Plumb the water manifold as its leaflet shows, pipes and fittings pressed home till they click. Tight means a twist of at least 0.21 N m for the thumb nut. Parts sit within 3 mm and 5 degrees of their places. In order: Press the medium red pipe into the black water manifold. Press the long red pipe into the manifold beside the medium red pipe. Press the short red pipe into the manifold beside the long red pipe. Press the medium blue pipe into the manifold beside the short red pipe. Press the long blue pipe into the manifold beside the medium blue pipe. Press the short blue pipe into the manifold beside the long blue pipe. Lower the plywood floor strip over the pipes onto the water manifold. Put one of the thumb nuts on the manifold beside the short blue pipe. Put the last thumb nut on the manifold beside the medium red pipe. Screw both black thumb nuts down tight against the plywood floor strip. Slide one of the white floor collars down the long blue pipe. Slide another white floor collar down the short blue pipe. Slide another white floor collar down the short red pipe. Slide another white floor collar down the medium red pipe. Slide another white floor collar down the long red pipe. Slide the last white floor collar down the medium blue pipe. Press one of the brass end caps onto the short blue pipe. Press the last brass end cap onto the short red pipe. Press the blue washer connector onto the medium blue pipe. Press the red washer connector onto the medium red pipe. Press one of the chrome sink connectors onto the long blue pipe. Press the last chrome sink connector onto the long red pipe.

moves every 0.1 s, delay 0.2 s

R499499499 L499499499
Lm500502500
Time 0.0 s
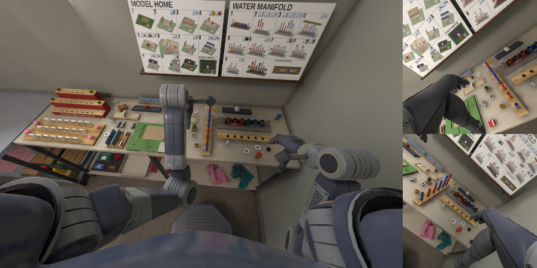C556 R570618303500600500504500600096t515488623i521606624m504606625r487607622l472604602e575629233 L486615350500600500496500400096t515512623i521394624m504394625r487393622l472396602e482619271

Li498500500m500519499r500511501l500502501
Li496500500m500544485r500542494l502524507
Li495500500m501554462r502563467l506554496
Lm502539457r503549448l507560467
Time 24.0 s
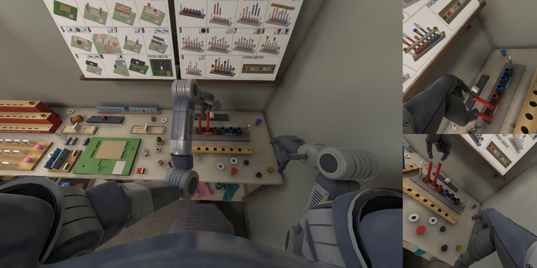C556 R570618303500600500504500600072t515488623i515606624m506543574r490540567l478539560e575629233 L504619357502600504447504415021t515478624i515428625m506457574r490459564l478460558e482617275

L469509458r500501501
L466515461498500500500
L464520465
L462524469498500501500
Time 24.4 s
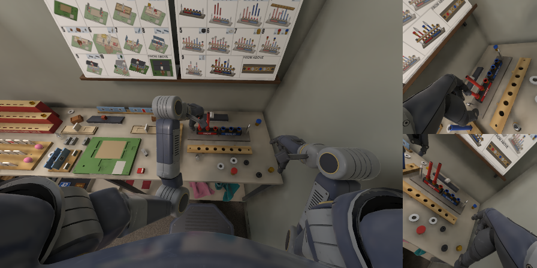C556 R570618303500600500504500600072t515488623i515606624m506543574r490540567l478539560e575629234 L491623339501600503447503415021t515479624i515428625m506457574r490460566l479460559e472627263

L461527473
L462530477
L464531482
L467530487499500500500
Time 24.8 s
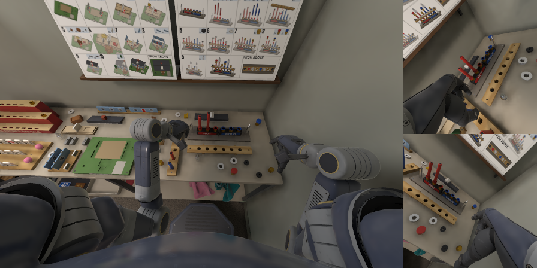C556 R570618303500600500503500600072t515488623i515606624m506543574r490540567l478539560e575629234 L474634327500600501447501415021t515479624i515428625m506457574r490460566l479460559e454633247

L474524491
L483516495
L492508498
hold
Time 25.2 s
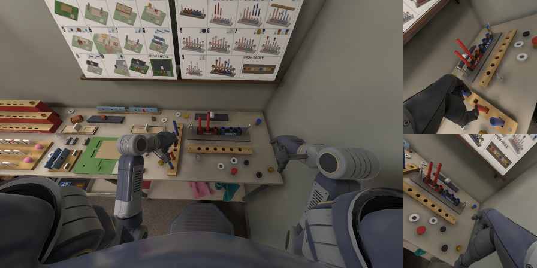C556 R570618304500600500504500600072t515488623i515606624m506543574r490540567l478539560e576629234 L464644323500600500447501415021t515479624i515428625m506457574r490460566l479460559e444633237

hold
hold
L499508498t500495500i500504500
L498517499499501501500
L499518499i500504500
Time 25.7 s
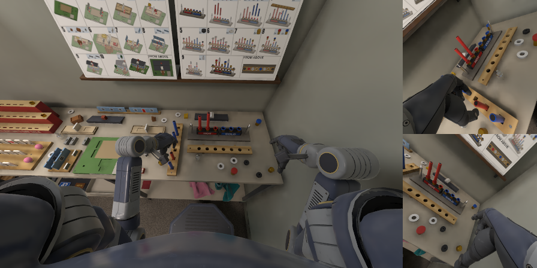C556 R570618303500600500504500600072t515488623i515606624m506543574r490540567l478539560e575629234 L462646323500600501447501415021t515478624i515428625m506457574r490460566l479460559e442632234

L499515499t500496500i500504500e488498492
L499510499i500504500
L500505499t500496500i500504500
Lt500496500i500505500
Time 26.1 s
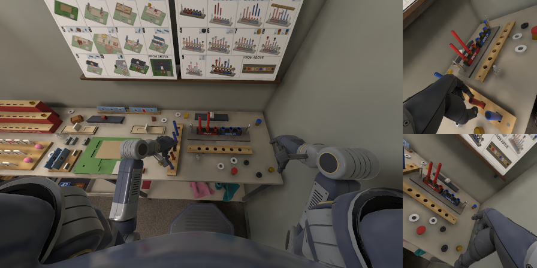C556 R570618304500600500504500600072t515488623i515606624m506543574r490540567l478539560e576629234 L462654323499600499446499416012t515472624i515433625m506457574r490460566l479460559e438631232

Li500505500
Lt499497500i500505500
Lt500496500i501505500
Lt500500499i500501500
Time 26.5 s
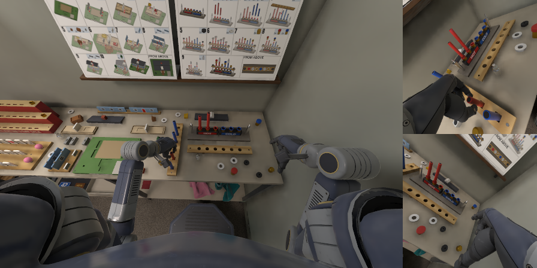C556 R570618304500600500504500600072t515488623i515606624m506543574r490540567l478539560e576629234 L462654323499600499446499416006t515468624i515439625m506457574r490460566l479460559e438631232

Lt501494498i501507498m500500499r500500499l500500499
L500498499t501487496i502513495m500500497r500500497l500500497
L500489499t502483495i503516494
L500479499m500500497r500500497l501500497
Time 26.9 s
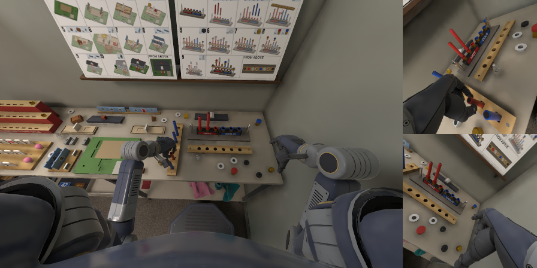C556 R570618304500600500504500600072t515488623i515606624m506543574r490540567l478539560e576629234 L462654323499600499446499416004t515468624i516441626m506457573r490460565l479460559e438631232

L504474501i503516494m500500497r500500497
L512472503500501500500i502516494m500500497r500500497l501499498
L525474508500504500500m500500497r500500497l500500498
L536479512500506500500
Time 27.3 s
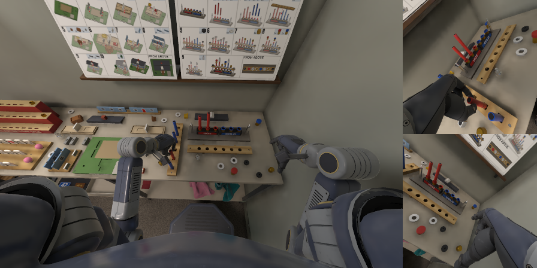C556 R570618304500600500504500600072t515488623i515606624m506543574r490540567l478539560e576629234 L464645324500600500446500416003t515467624i517441625m506457569r490460561l479460555e446633239

L542482515500506500500m500500497r500499497l500500498
L544485518500507500500
L544487520500507500500m500500497l500499498
L543488521500506500500
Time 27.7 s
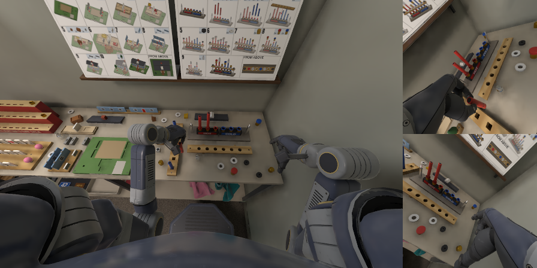C556 R570618303500600500504500600072t515488623i515606624m506543574r490540567l478539560e575629234 L480636330500600500439500420003t515467624i516441625m506456566r490460558l479460553e461631253

L542490523500506500500t502484494m500499498r500499499l500499499e532485525
L541492525501507500500e530483524
L539494528501507499500
L537496531501506499500t502484495r499498499
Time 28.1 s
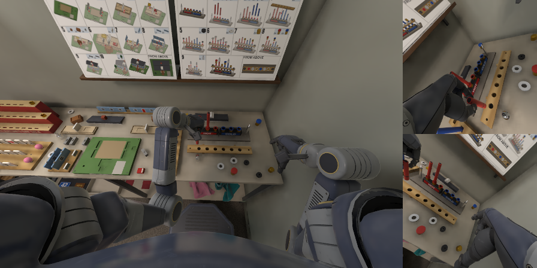C556 R570618303500600500504500600072t515488623i515606624m506543574r490540567l478539560e575629234 L499632340499600499432499427003t515466624i516441625m506456563r490459557l478459551e475625264

L534499535501506500500
L528502537501506500500
L520507535501505499500
L511512531501504499500
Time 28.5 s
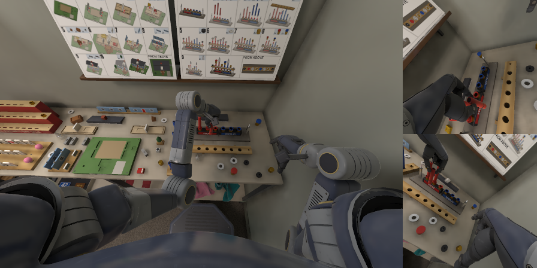C556 R570618303500600500504500600072t515488623i515606624m506543574r490540567l478539560e575629234 L516631355499600499424498435003t515467624i516441625m507455563r490457556l478459551e483616277

L503512519
L499510507501501499500
L498506501
hold
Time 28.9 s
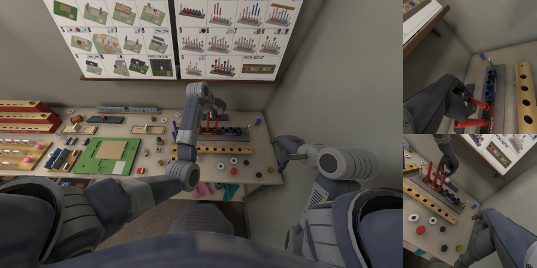C556 R570618303500600500504500600072t515488623i515606624m506543574r490540567l478539560e575629233 L521635365499600499421498439003t515467624i516441625m507455563r490457556l478459551e484611282

hold
hold
L498502500500500499500
L498504500
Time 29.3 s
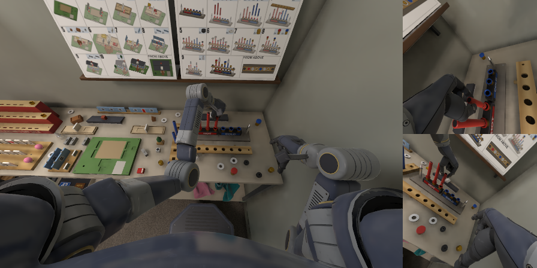C556 R570618303500600500504500600072t515488623i515606624m506543574r490540567l478539560e575629234 L520636366499600500421499439003t515467624i516441625m507455563r490457556l478459551e484612283

L498506500500500499500
L499508499
L499508499
L499507499
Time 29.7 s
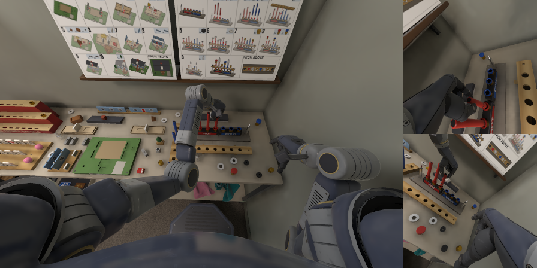C556 R570618303500600500504500600072t515488623i515606624m506543574r490540567l478539560e575629233 L520639367500600500421500439003t515467624i516441625m507455563r490457556l478459551e483613282

hold
hold
hold
hold
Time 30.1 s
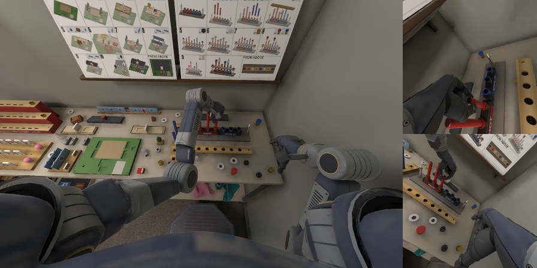C556 R570618303500600500504500600072t515488623i515606624m506543574r490540567l478539560e575629233 L520641366500600500421500439003t515467624i516441625m507455563r490457556l478459551e482613282

L499504499t503480493i503519492
L499509499t505471487i506528486
L499510499t505470487i506529486e501502497
L499509499t504470486i506529485e502501497
L499510498500500500500i506530485
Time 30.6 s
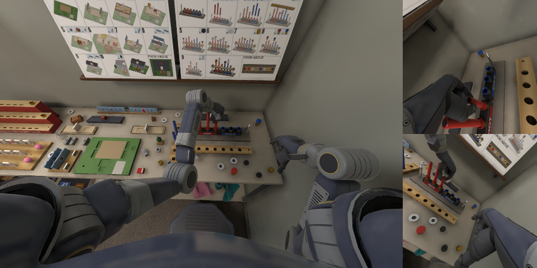C556 R570618303500600500504500600072t515488623i515606624m506543574r490540567l478539560e575629234 L520644367500600500421500439002t516466624i516442625m507455563r490457556l478459551e482614281

L498512498
L498512498
hold
L498506498
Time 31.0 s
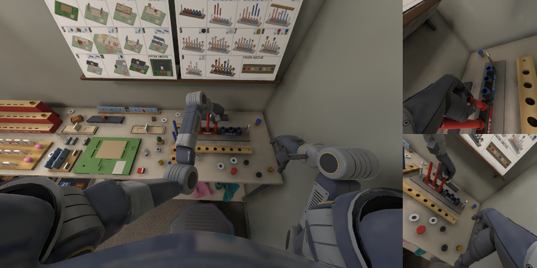C556 R570618304500600500504500600072t515488623i515606624m506543574r490540567l478539560e575629234 L521645368502600501421502439002t516465623i516441625m507455563r490457556l478459551e483614281

L498500498
L499497499
L499496499
L499496498
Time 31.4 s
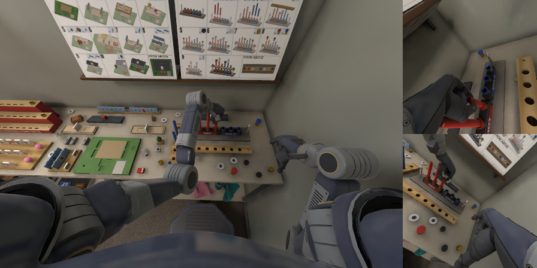C556 R570618304500600500504500600072t515488623i515606624m506543574r490540567l478539560e576629234 L520644367501600500421501439002t516466623i516441625m507455563r490457556l478459551e483614281

L499496498
hold
hold
L499498499t501484495i503516494
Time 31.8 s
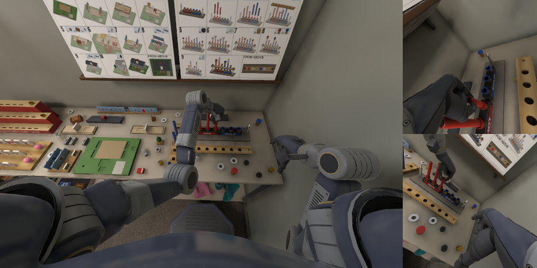C556 R570617303500600500504500600072t515488623i515606624m506543574r490540567l478539560e575629233 L520644366501600500421500439002t516466623i516441625m507455563r490457556l478459551e482614280

L499500499t500499500i500501500
L499501498t500501500i500499500
Lt500502500i499497500
Lt500503499i499497499
Lt500504500i499496500m500500502r500501502l500501502
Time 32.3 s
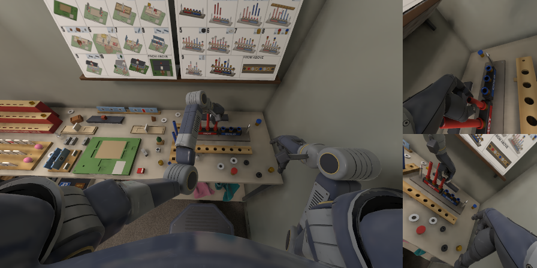C556 R570617303500600500504500600072t515488623i515606624m506543574r490540567l478539560e575629234 L520644366501600500421501439006t515468624i516439626m507455563r490457556l478459551e482614281

Lm500503504r501503503l501503503
Li500498500m500501507r500501505l501502505
L499493499t500507501i500493500m500500504r500501503
L499482499m500500503r500500502
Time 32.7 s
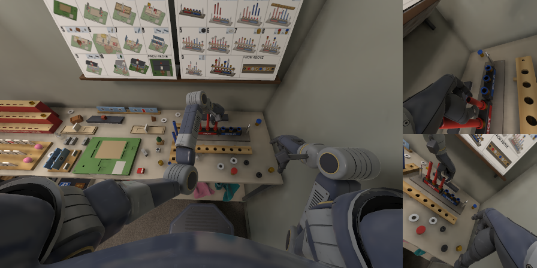C556 R570618303500600500504500600072t515488623i515606624m506543574r490540567l478539560e575629234 L520644366501600500421500439010t515471624i515435626m507457566r490459559l478461553e482614280

L498474498500497500500m500500502r500500502l500500502
L496470494500493500500t500502500m500500502r500500502
L494472488500488500500m500500502r500500502l500500502
L489478482500484500500t500501500m500500502r500500502
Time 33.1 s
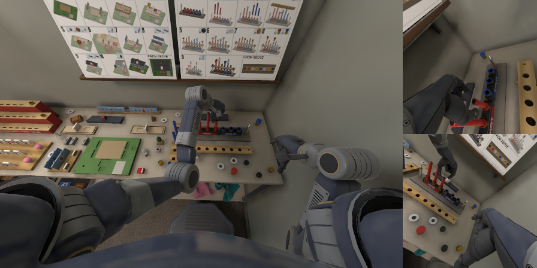C556 R570618303500600500504500600072t515488623i515606624m506543574r490540567l478539560e575629233 L520634365501600500424501435020t515478625i515428626m507457571r490459563l478461557e484613281

L485484477500482500500m500500502r500500502l501500502
L482490475500481500500r500500502
L480494475499481500500m500499502e498512477
L478497476499481500500
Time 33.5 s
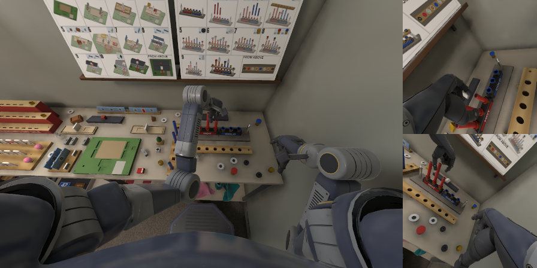C556 R570618303500600500504500600072t515488623i515606624m506543574r490540567l478539560e575629234 L514627356501600501444501417021t515479625i515428626m507457573r490459565l479461560e484618273

L477500478499482501500
L475502480499482501500
L473504481500481501500
L472505483500481500500
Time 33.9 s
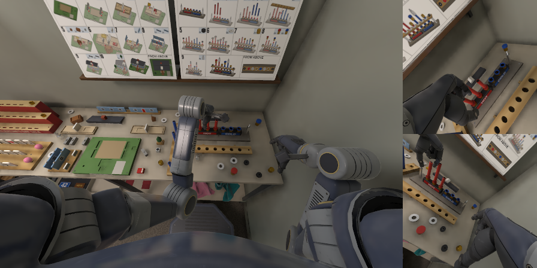C556 R570618303500600500504500600072t515488623i515606624m506543574r490540567l478539560e575629234 L504626347501600500470500405021t515479625i515428626m507456574r490459566l479461560e480623264

L471505487499481500500
L470506490499482500500
L470507493500482501500
L469508496500481501500
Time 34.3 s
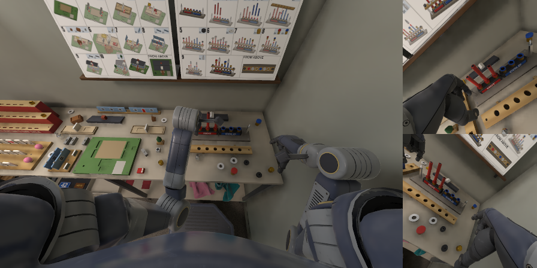C556 R570618303500600500504500600072t515488623i515606624m506543574r490540567l478539560e576629234 L491629341501600500499500400021t515479625i515428626m507456574r490459566l479461560e474627257

L470508500499481500500
L470509503499482500500
L470509506500482500500
L471509509500481500500e504498503
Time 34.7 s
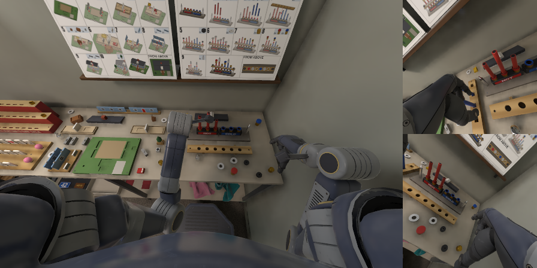C556 R570618303500600500504500600072t515488623i515606624m506543574r490540567l478539560e576629234 L478633341501600500528500404021t515479625i515428626m507456574r490459566l479461560e471628256

L474508511500482501500e508496505
L477508511500484501500
L481508510500488500500
L487507508500494500500
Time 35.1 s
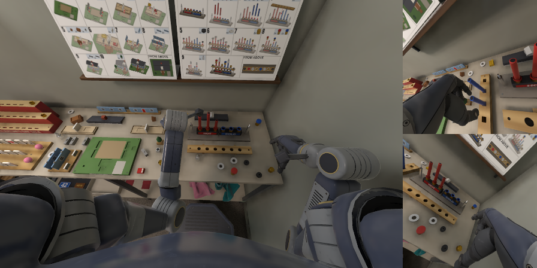C556 R570618303500600500504500600072t515488623i515606624m506543574r490540567l478539560e575629234 L468637345500600500550500414021t515479625i515428626m507456574r490459566l479461560e473628257

L492504505
L497501501501499500500
hold
hold
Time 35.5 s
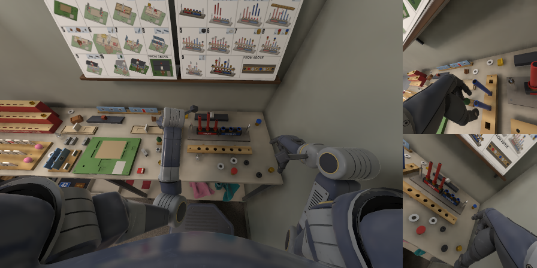C556 R570618303500600500504500600072t515488623i515606624m506543574r490540567l478539560e575629234 L463639349500600500558499418021t515479625i515428626m507456574r490459566l479461560e474627259

hold
L500508499t500494500i500506500
L499516499500501500500
L499518498t500495500i500506500
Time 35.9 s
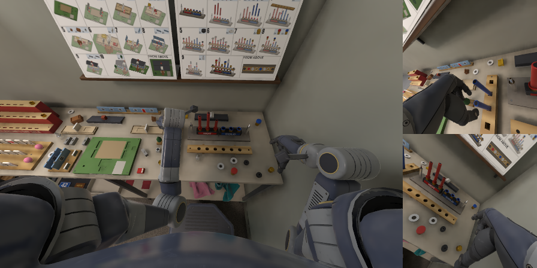C556 R570618303500600500504500600072t515488623i515606624m506543574r490540567l478539560e575629234 L463641349500600500558500419019t515477625i515429626m507456574r490459566l479461560e473627259

L500515499t500495500i501506500
L500510499t500495500i501506500
L499504499t500495500i501506500
L499501499t500495500i500506500
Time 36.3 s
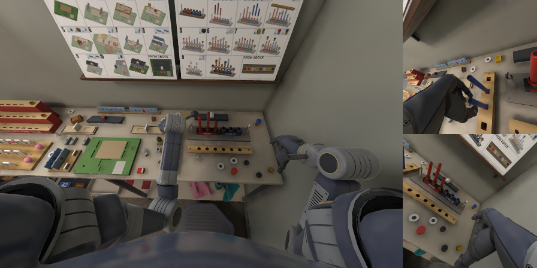C556 R570618303500600500504500600072t515488623i515606624m506543574r490540567l478539560e575629234 L463647349500600500558500418008t515470625i516438626m507456574r490459566l479461560e470629256

Lt500497500
Lt500494498i501507498m500500499l500500499
Lt501487496i502513495m500500497r500500497l500500497
Lt502482493i503517492l501500497
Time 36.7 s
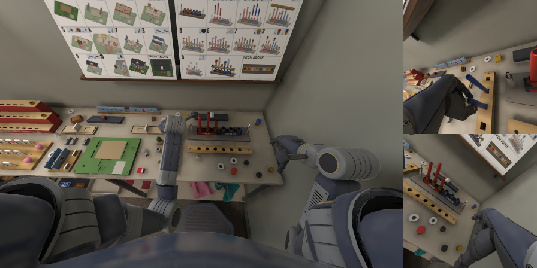C556 R570618303500600500504500600072t515488623i515606624m506543574r490540567l478539560e575629234 L463648349500600500558500418004t515468625i516441626m507456574r490459566l479461560e469629256

Li503516493m500500497r500500497
L499498499t501481494i503517494m500500497r500500497l501499497
L499489499m500500497
L500480499t502482494m500500497r500500497l500500498
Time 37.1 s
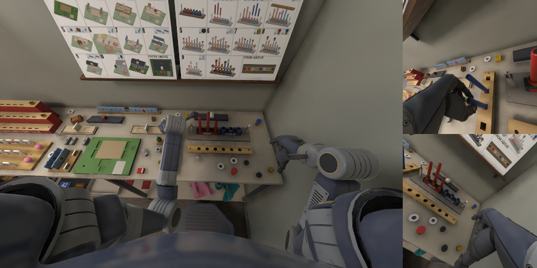C556 R570618303500600500504500600072t515488623i515606624m506543574r490540567l478539560e575629234 L463647349500600500558500418003t515467624i516441625m507456570r490459562l479461556e469629256

L504475498i503519493m500500497r500499497l500500498
L511472497
L524474496m500500497r500499497l500499498
L536479494500501501500
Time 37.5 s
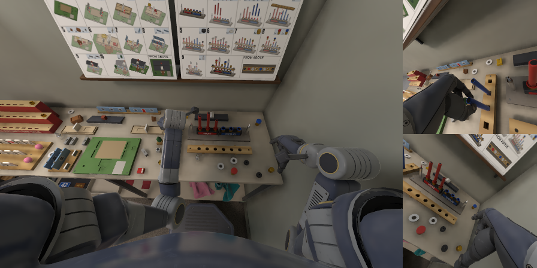C556 R570618303500600500504500600072t515488623i515606624m506543574r490540567l478539560e575629234 L465637348500600500558500418002t515466624i516441626m507456567r490459558l479460553e474627260

L543483495m500500497r499499498e523489503
L546485497500501500500m500499498l500499499
L548487500
L547489503
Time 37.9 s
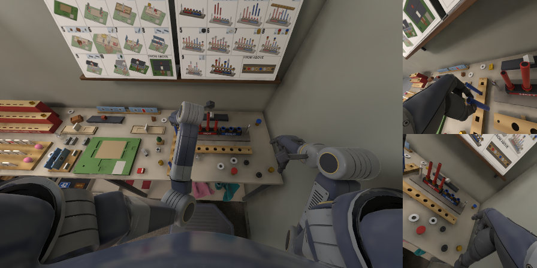C556 R570618303500600500504500600072t515488623i515606624m506543574r490540567l478539560e575629234 L484629347499600500557501418003t515466624i516441626m507456563r490458556l478459551e483622261

L546491506499501499500
L547492509
L546494512500501500500
L545496515501501500500
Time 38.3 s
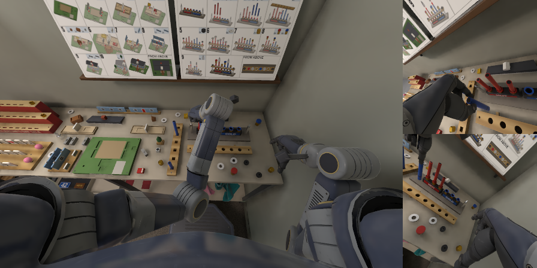C556 R570618303500600500504500600072t515488623i515606624m506543574r490540567l478539560e575629234 L505625349500600499556500417003t515466624i516441626m507455563r490458556l478459551e493614266

L542499520501501499500
L539502524500501499500
L532506525500501499500
L523509523
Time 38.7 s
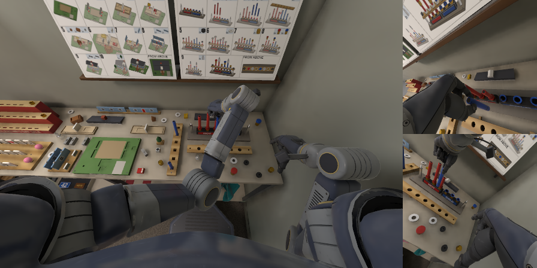C556 R570618303500600500504500600072t515488623i515606624m506543574r490540567l478539560e575629234 L522624357499600500555500416003t515466624i516441626m507455563r490458556l478459551e499606271

L512510515
L503508506
L499504501
Lt504483494r500499500
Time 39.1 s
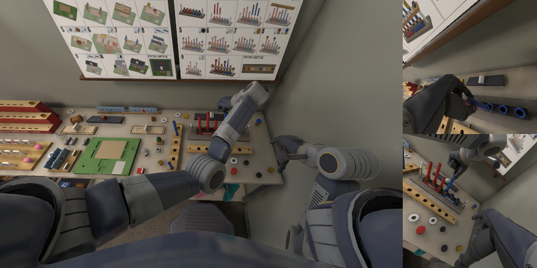C556 R570618303500600500504500600072t515488623i515606624m506543574r490540567l478539560e575629233 L532629365500600500554500416003t515466624i516441626m507455563r490458556l478459551e502596280

hold
L499500499
hold
L499500499502500501500
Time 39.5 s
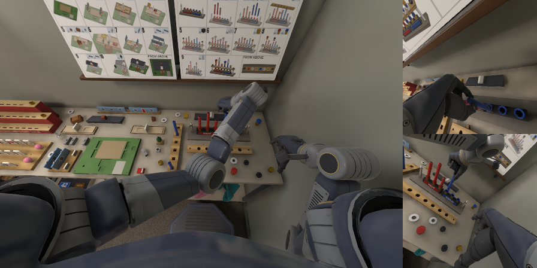C556 R570618303500600500504500600072t515488623i515606624m506543574r490540567l478539560e575629234 L532629366500600500554500416003t516467624i516441626m507455563r490457556l478459551e502596280

L499500499504500502500
L499502499
L499505499
L499507499
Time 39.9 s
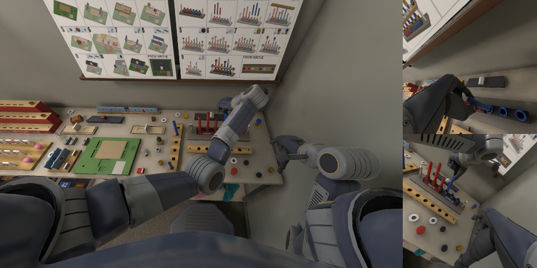C556 R570618303500600500504500600072t515488623i515606624m506543574r490540567l478539560e575629234 L532630366498600503554504416003t516467624i516441626m507455563r490457556l478459551e502597279

L499508499
L499508499e501500498
L499506499
L499503498
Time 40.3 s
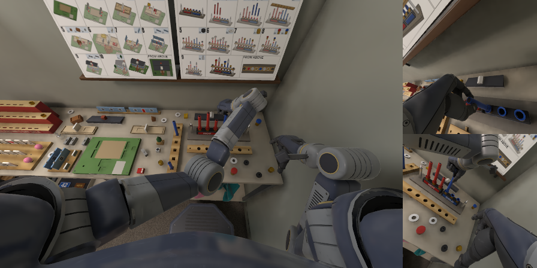C556 R570618303500600500504500600072t515488623i515606624m506543574r490540567l478539560e575629234 L532634366498600503554504416003t516467624i516441626m507455563r490457556l478459551e501598278

hold
hold
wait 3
L498498499
hold
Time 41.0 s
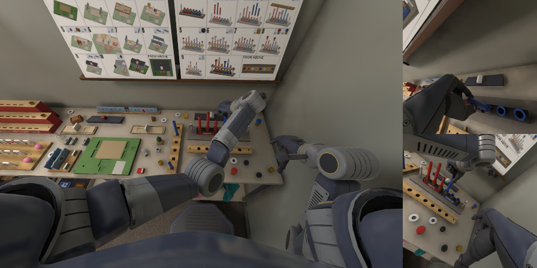C556 R570618303500600500504500600072t515488623i515606624m506543574r490540567l478539560e575629234 L532635366498600503554504416003t516467624i516441626m507455563r490457556l478459551e501598278

hold
Lt501483494
hold
L499500499t502479493i503522491
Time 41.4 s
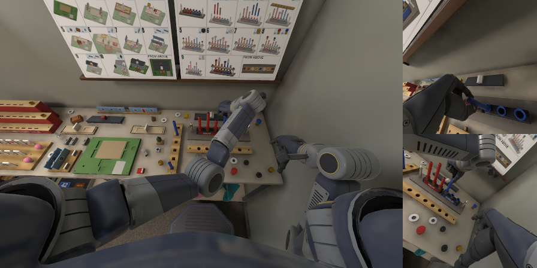C556 R570618303500600500504500600072t515488623i515606624m506543574r490540567l478539560e575629234 L532634366498600503554504416003t516467624i516442626m507455563r490457556l478459551e501598278

L499504499t504470487i506531484
L499508499t504469486i504532483
L499509499t506468486
L499509499
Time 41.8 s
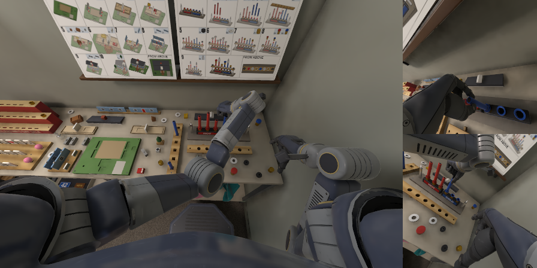C556 R570618303500600500504500600072t515488623i515606624m506543574r490540567l478539560e575629234 L532636366498600503554504416002t514466624i517442626m507455563r490457556l478459551e501599278

L498510499
L498513498
L498513498
Lt505468485
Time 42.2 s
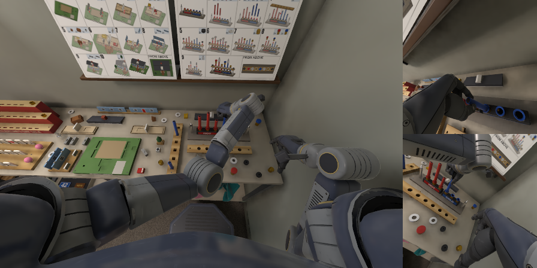C556 R570618304500600500504500600072t515488623i515606624m506543574r490540567l478539560e575629234 L532638367499600505554505416002t514466624i516442626m507455563r490457556l478459551e501599279

L498507498
L498501498
L497498498
L498496498
hold
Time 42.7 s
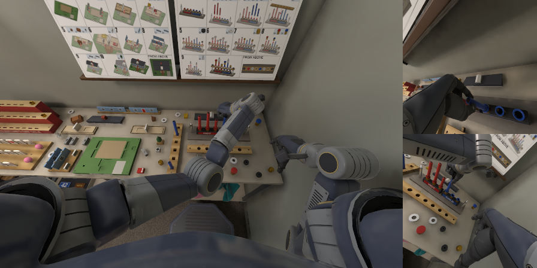C556 R570618304500600500504500600072t515488623i515606624m506543574r490540567l478539560e575629234 L532637366498600503554504416002t514466624i516442626m507455563r490457556l478459551e501599279

hold
hold
hold
L498499498t504475490i505525489
